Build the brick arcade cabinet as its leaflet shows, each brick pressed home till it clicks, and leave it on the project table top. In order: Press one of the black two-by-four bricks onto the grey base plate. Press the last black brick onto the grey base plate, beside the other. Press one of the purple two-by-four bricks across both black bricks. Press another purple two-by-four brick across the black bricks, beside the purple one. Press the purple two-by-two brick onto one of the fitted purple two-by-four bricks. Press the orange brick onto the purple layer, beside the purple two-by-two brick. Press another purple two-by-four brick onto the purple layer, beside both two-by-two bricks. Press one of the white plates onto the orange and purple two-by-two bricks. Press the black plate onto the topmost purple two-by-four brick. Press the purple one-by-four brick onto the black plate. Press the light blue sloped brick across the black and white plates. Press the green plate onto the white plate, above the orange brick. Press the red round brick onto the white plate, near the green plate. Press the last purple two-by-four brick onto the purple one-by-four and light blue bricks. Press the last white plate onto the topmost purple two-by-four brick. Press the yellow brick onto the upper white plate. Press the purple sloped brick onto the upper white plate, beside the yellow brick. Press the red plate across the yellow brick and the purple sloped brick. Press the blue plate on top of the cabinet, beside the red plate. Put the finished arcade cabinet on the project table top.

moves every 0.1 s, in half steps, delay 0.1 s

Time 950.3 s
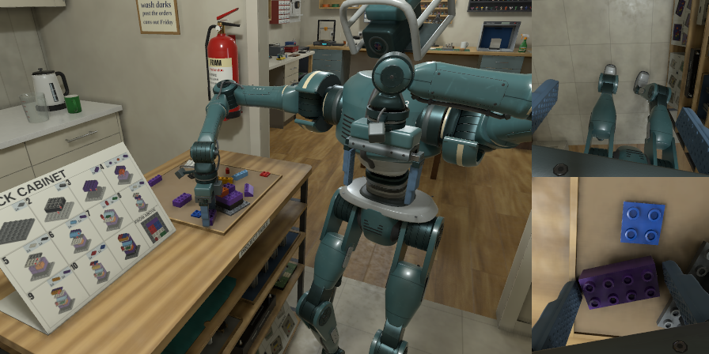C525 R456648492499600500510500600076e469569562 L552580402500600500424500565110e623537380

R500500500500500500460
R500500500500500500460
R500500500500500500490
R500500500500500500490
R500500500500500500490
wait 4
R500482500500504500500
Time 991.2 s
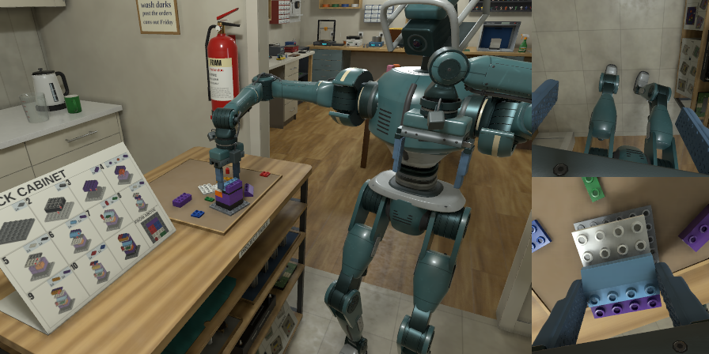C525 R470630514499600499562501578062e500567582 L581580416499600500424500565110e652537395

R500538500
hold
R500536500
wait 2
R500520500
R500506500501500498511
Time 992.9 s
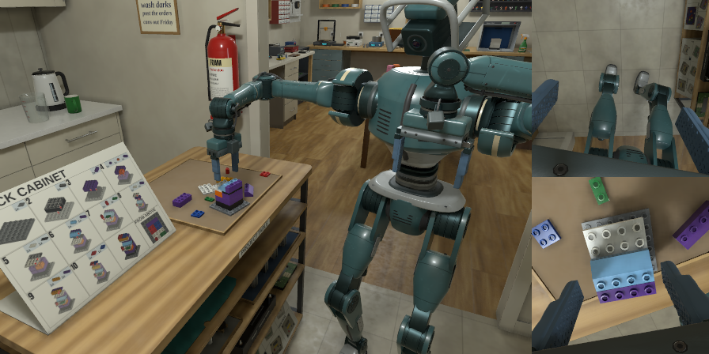C525 R467619515500600499560501580066e501566583 L581580416500600500424500565110e652537395

R439536537500490500466
R437562538500488500500
R449582530500486500500
R466584519500488500500e491502487
R484568510501492503500e493500487 Le500496500
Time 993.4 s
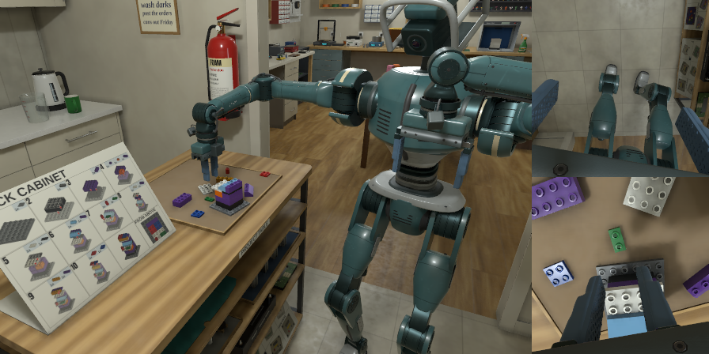C525 R453633524501600499552500585028e500567581 L580580416500600500424500565110e652537395

R494544504501494503500
R499522502
hold
hold
hold
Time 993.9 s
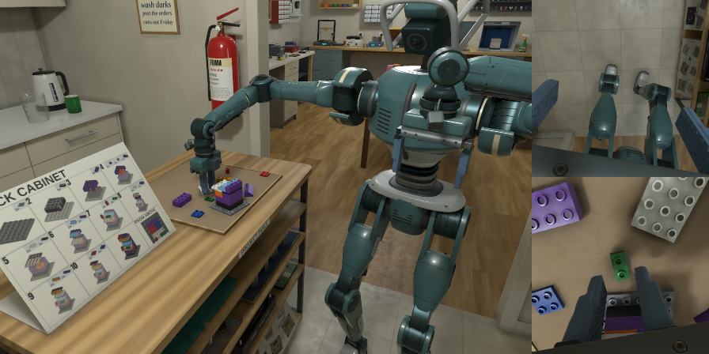C525 R451641525500600500549500587028e499567580 L581580416500600500424500565110e652537395

R500512500
R500528500
R500536500
R500534500
R500524500
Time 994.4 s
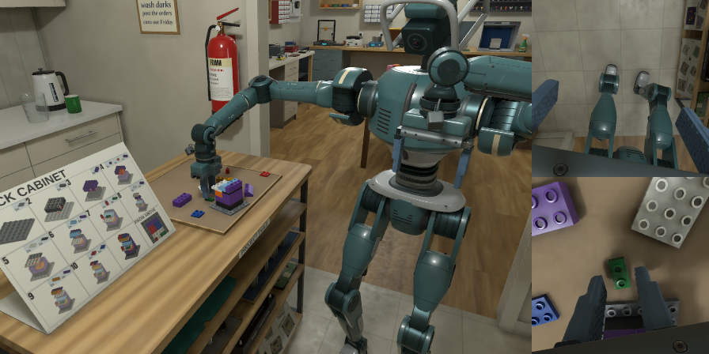C525 R451647525500600500549500587028e498568578 L580580416500600500424500565110e652537395

R500516500
hold
hold
R500500500
R500500500500500500472
hold
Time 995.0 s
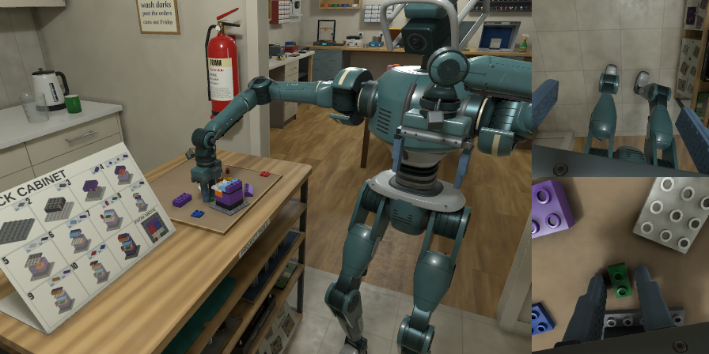C525 R451649524500600500549500587027e498569578 L581580416500600500424500565110e652537395

hold
hold
hold
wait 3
R500488500500498500500
R500476500500492500500
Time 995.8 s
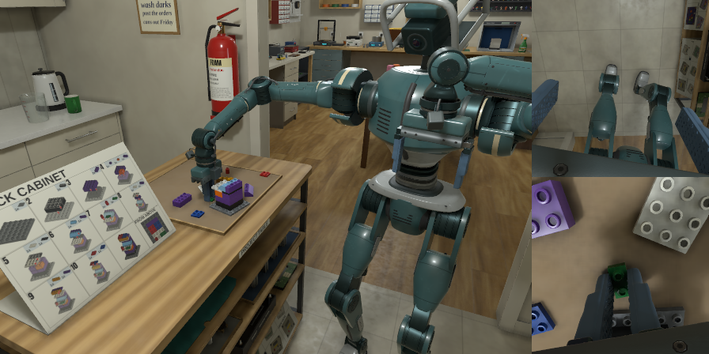C525 R451648525500600500548500587015e498569578 L580580416500600500424500565110e652537395

R500470500500480500500
R500472500500470500500
R500474500500464500500
R501472498500462500500
R501472498500462500500
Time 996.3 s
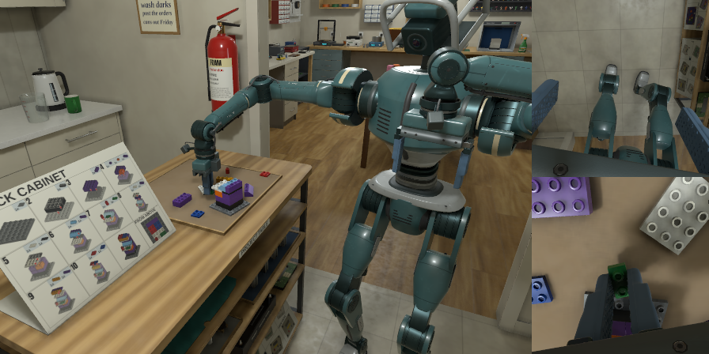C525 R451641524499600500524501597015e499568580 L581580416500600500424500565110e652537395

R501474498500464500500
R501474498500464500500
R504472497500462500500
R504472497500462500500
R504472496500464500500
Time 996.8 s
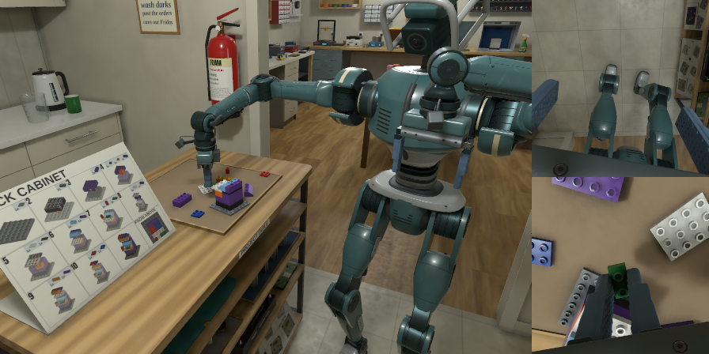C525 R452634524499600499490500600015e500567581 L581580416500600500424500565110e652537395

R505474494501464498500
R507476495501462498500
R509476491500462500500
R509476491500462500500
R513478488500462500500
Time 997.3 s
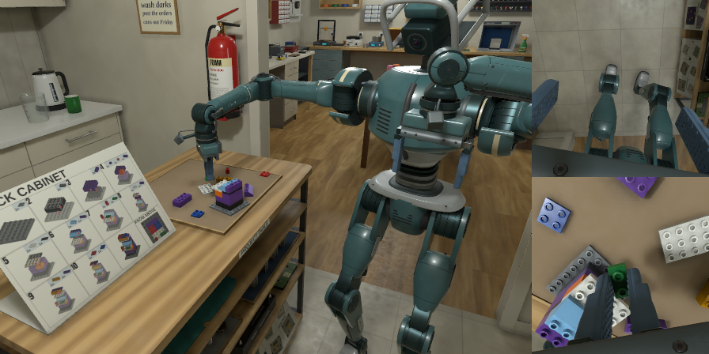C525 R454627522499600500458500591015e500566582 L581580416500600500424500565110e652537395

R513480487500462500500
R516482486500464500500
R516484486501464498500
R517492484501464498500
R514498485500468500500
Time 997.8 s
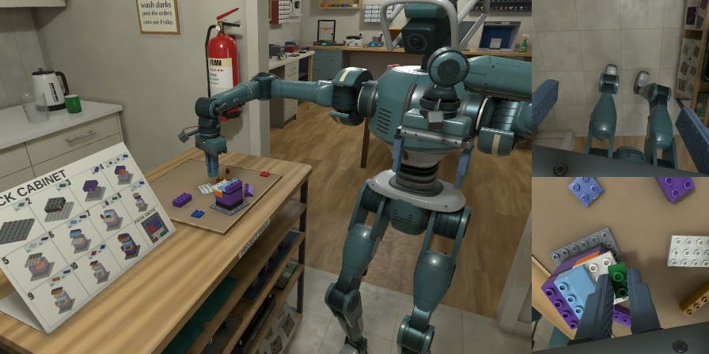C525 R458623519500600500430500571015e500566581 L581580416500600500424500565110e652537395

R509504491498478499500
R504506497498486499500
hold
R500502500500498500500
hold
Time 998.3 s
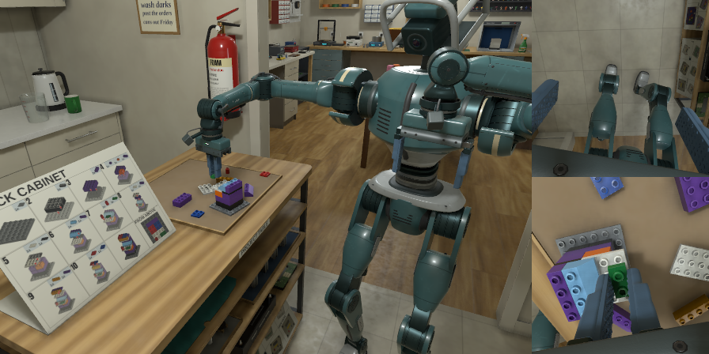C525 R459624517500600499422500562015e500566581 L581580416500600500424500565110e652537395

hold
R500514500
R500528500
R500532500
R500526500
R500518500
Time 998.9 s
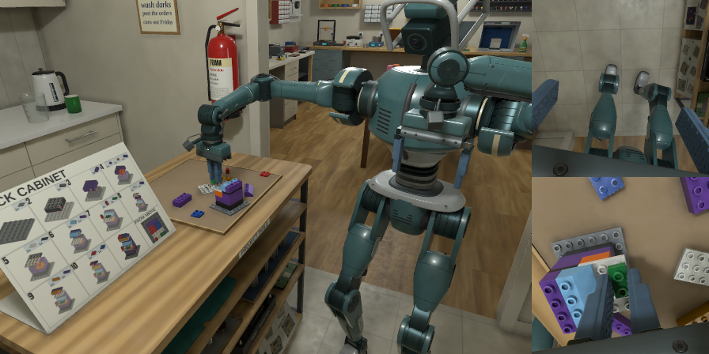C525 R459629517500600499422500563015e499567580 L580580416500600500424500565110e652537395

R500512500
R500512500
R500514500
R500514500
R500516500
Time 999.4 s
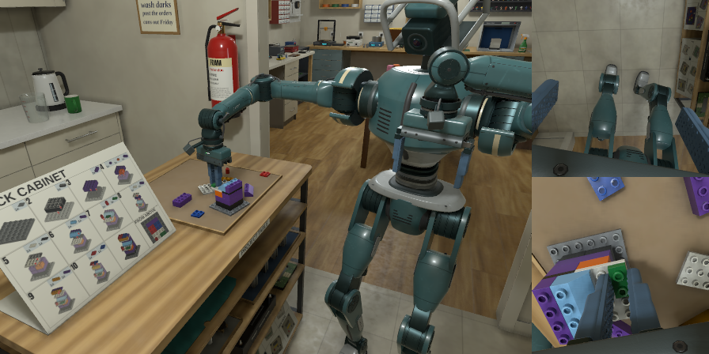C525 R459631517500600499422500563014e499567580 L581580416500600500424500565110e652537395

hold
hold
R500508500
R500500500502500501510
R500500500502500501508
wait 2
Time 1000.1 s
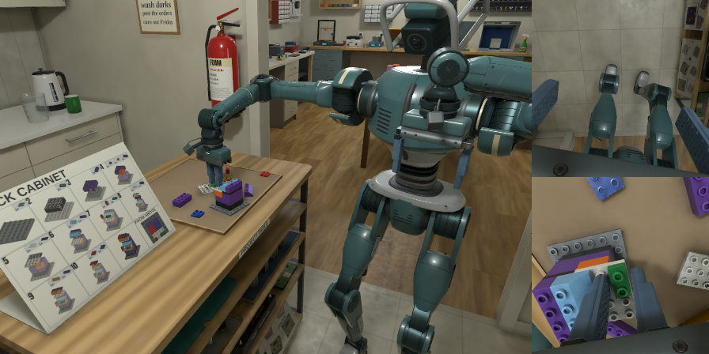C525 R459631517500600500422500563022e499567580 L581580416500600500424500565110e652537395

R500498500
R500488500
R500478500
R500482500
hold
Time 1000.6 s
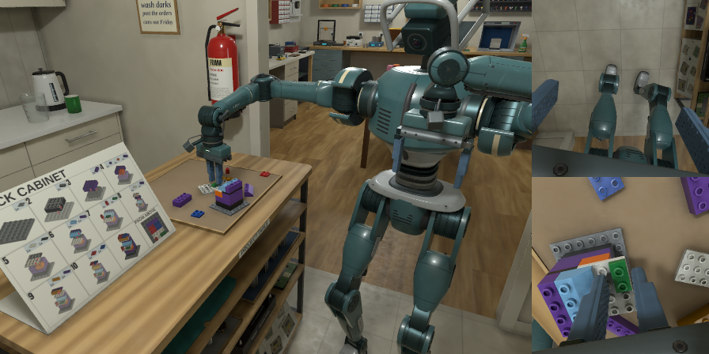C525 R459628517499600500422500563022e499567580 L581580416500600500424500565110e652537395

hold
R500500500500500500485
hold
hold
hold
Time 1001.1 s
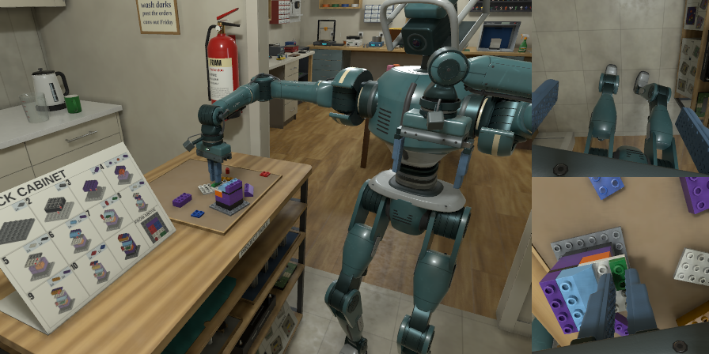C525 R459628517499600500422500563005e499567581 L581580416500600500424500565110e652537395

R500502500
R500506500
R500510500
R499512502
R499512502
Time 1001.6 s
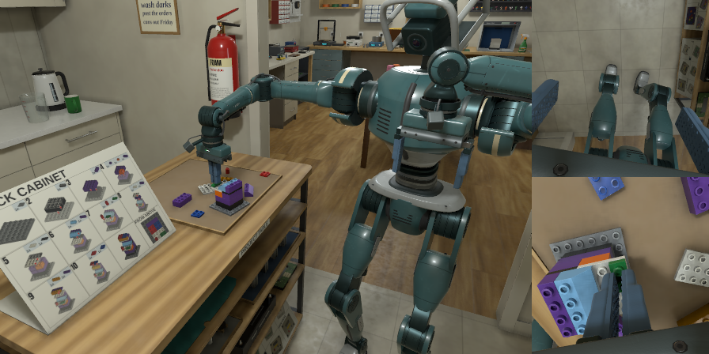C525 R459629517499600500422500563005e499567580 L581580416500600500424500565110e652537395

R499512502
R500514500
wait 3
R499506502
R499500502
R500494500
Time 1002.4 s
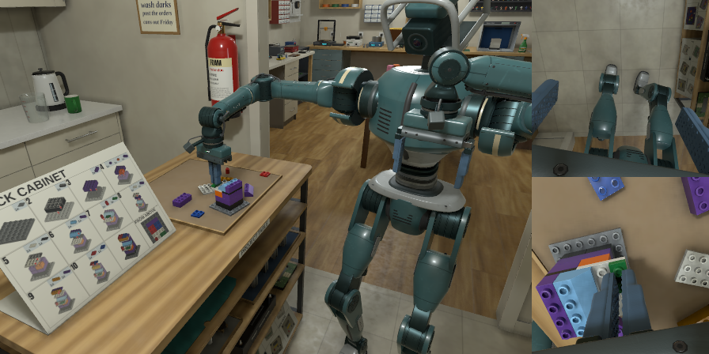C525 R459630517499600500422500563005e499567580 L581580416500600500424500565110e652537395

R501486503
R501482507
R500486518
R502494541500510500500
R503504566500522500523
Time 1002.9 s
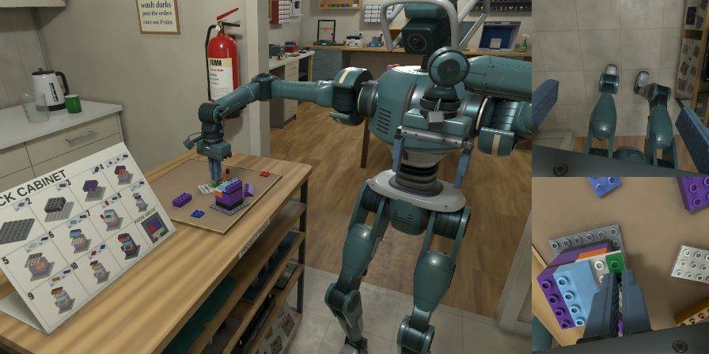C525 R459627520499600500422500563005e502567584 L581580416500600500424500565110e652537395

R505512580500532500500
R505516583500536500500
R506518581500536500500
R505518583500536500500
R504518582500536500500e544506542 Le500500500
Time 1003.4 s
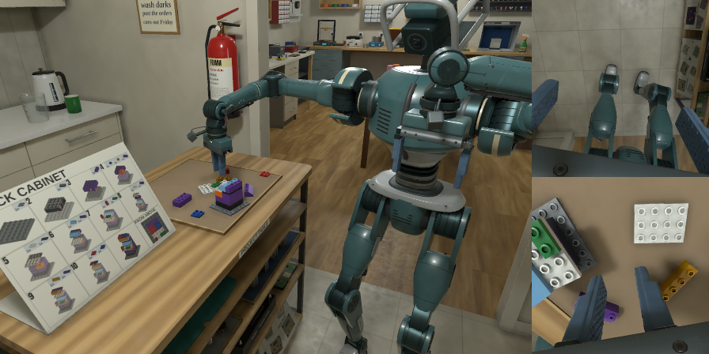C525 R461630541499600500444500583028e512567597 L581580416500600500424500565110e652537395

R504518582500536500500
R504518582500536500500
R505520585500536500500
R507520584500536500500
R506520581500536500500
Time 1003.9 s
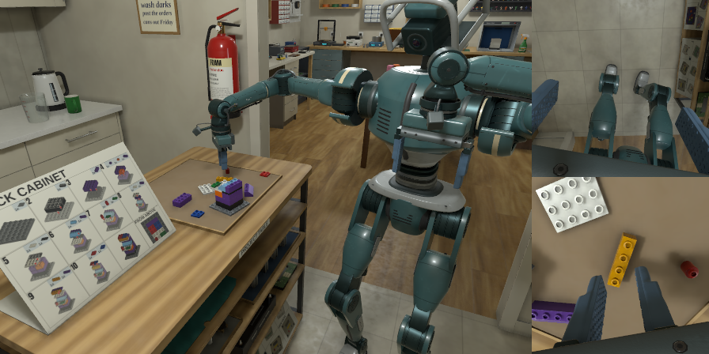C525 R462635562499600499474501596028e524567606 L581580416500600500424500565110e652537395

R505520576501534498500e533502519
R503520566500530500500e526504515
R502518546500522500500e518504509 Le501502498
R502514528500514500500
R501508512
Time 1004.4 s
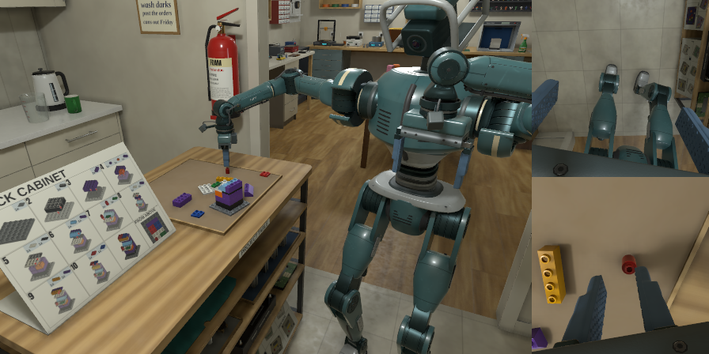C525 R463640578500600499499501600028e529567609 L581580416500600500424500565110e652537394

hold
hold
hold
R498512499
R498524499
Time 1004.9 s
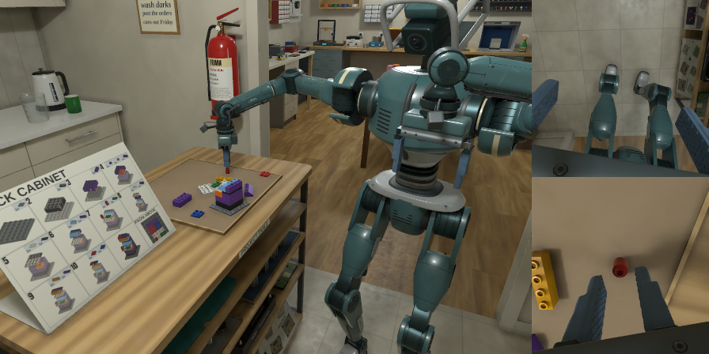C525 R463642579499600499501501600028e529567609 L581580416500600500424500565110e652537394

R498530499
R500530500
R500524500
R500514500
R500506500
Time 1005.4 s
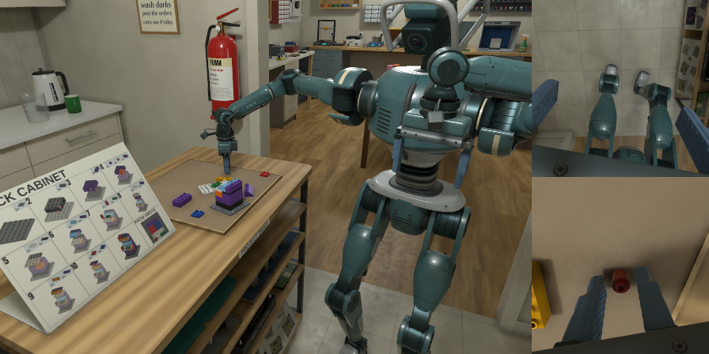C525 R462648579499600499501501600028e527567608 L581580416500600500424500565110e652537394

hold
hold
R500500500502500501472
hold
R500500500500500500500
hold
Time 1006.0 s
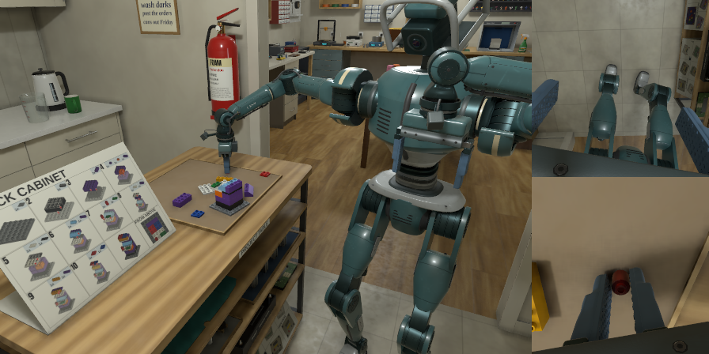C525 R462648579499600500501500600015e527567608 L581580416500600500424500565110e652537394

hold
hold
R501488489500502500500
R502474474500508500500
R503460445500518500500e491500496
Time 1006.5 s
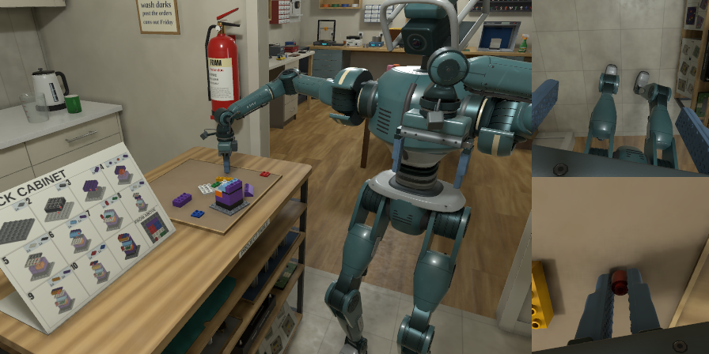C525 R463646577499600500503500600014e527567608 L580580416500600500424500565110e652537394

R503452419500528500500e481504488
R503450403500534500500e470502483
R505452400500536500500e463502475
R507454401501534498500
R505452400498536499500
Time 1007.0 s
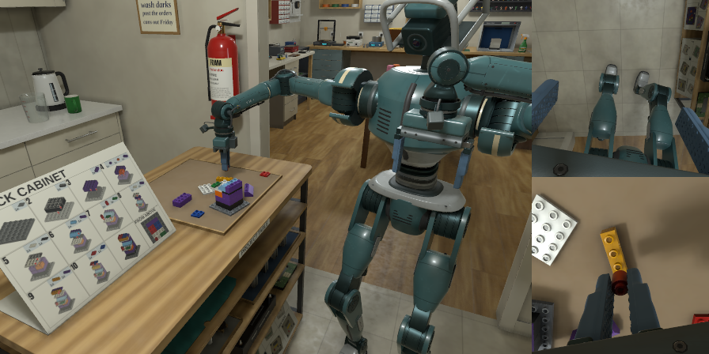C525 R464633553499600500531500595014e520568603 L581580416500600500424500565110e652537394

R504454402498536499500
R504456402500536500500
R504462406500532500500
R504472419500528500500
R503486445498520499500
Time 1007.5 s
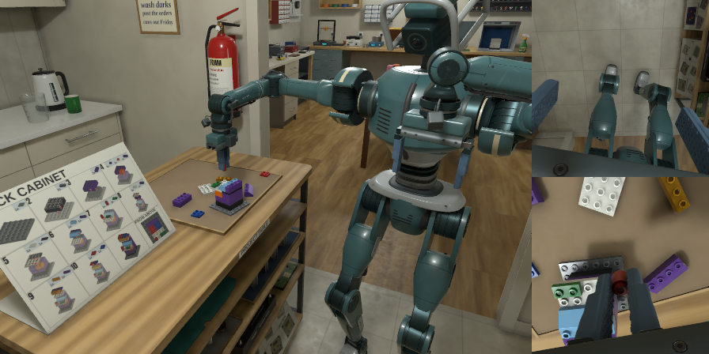C525 R465623529499600500558501582014e507567591 L581580416500600500424500565110e652537394

R501500471498512499500
R501506489
hold
hold
hold
R500514500
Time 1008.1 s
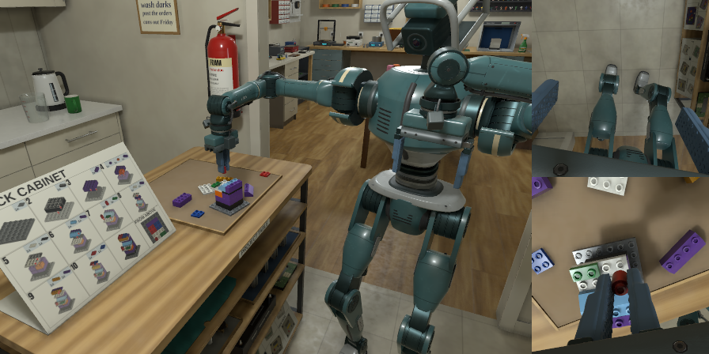C525 R465623525500600499562501578014e505567589 L581580416500600500424500565110e652537394

R500528500
R500532500502500501500
R500526500
R500518500
R500512500
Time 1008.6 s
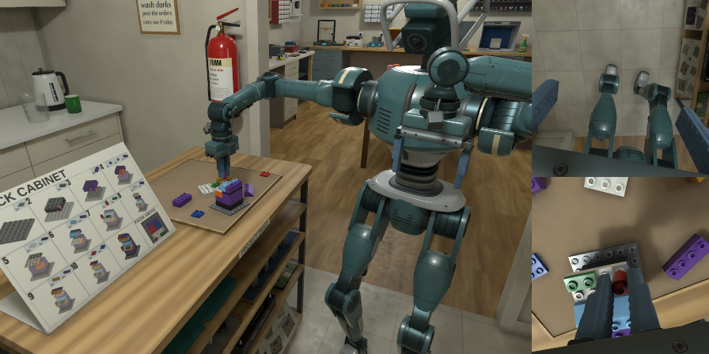C525 R465629525499600500562501578014e505567589 L581580416500600500424500565110e652537394

R499510502
R500512500
R500512500
R500510500
R500510500
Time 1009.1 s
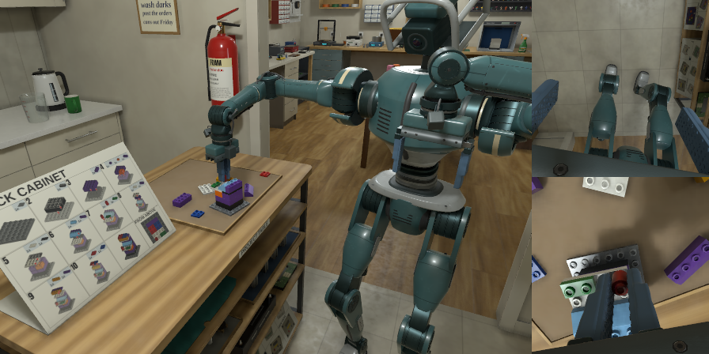C525 R465631525499600500562501578014e505567588 L581580416500600500424500565110e652537394

hold
hold
R500506500
R500504500500500500511
R500502500
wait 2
R500496500
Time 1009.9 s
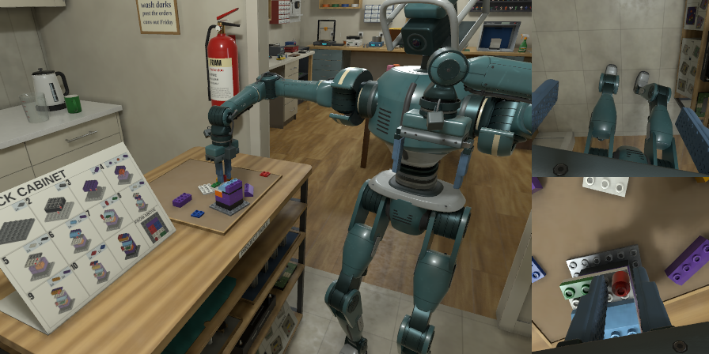C525 R465631525499600500562501578025e505567588 L581580416500600500424500565110e652537394

R497482501
R494466499
R479464496500498500500
R460476496500496500540
R432502493500490500540
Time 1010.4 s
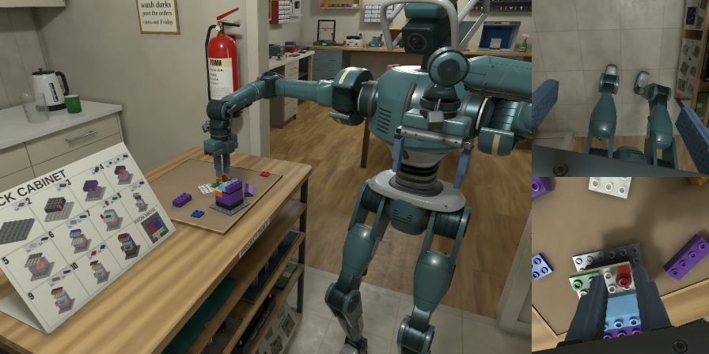C525 R463625525499600500561501579025e504567587 L581580416500600500424500565110e652537394

R413526490500486500540
R403544488500486500539
R402550489500486500500
R409550490500486500500e462506423
R419548493499486502500
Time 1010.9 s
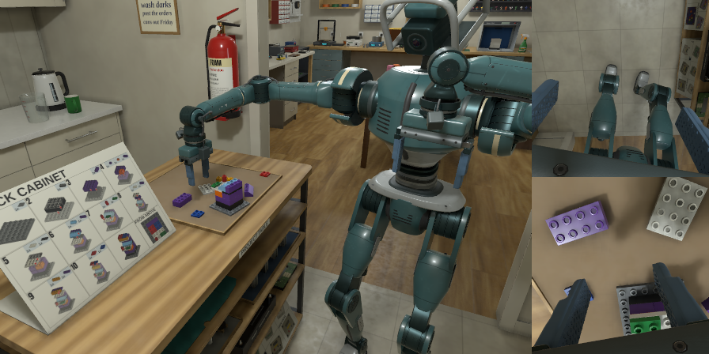C525 R440633522500600499552500585068e494568570 L580580416500600500424500565110e652537394

R441538493501490503500
R466530496501494503500
R485516499
R495506502499498502500
hold
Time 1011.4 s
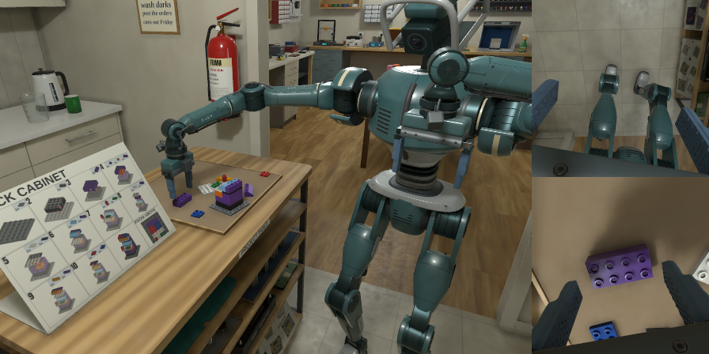C525 R429640521500600499546501589076e491570561 L581580416500600500424500565110e652537394

hold
R500512500
R500524500
R500530500
R498530499
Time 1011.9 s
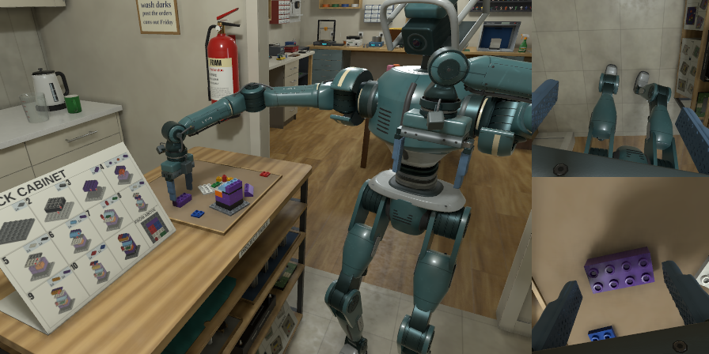C525 R429644521499600499546501589076e491572560 L581580416500600500424500565110e652537394

R500522500
R500516500
hold
hold
hold
